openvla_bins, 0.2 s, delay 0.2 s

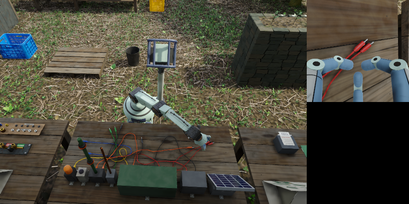R 378 303 1488, 48 42 77, 74 28 -62, 19, tips 0 -18 132, 14 8 132, -15 9 132. Base. Camera 1359, 0 -67 -74

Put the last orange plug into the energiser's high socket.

102 131 126 128 137 138 52 128 128 128 128 128 128 128 128 128 128 128 128
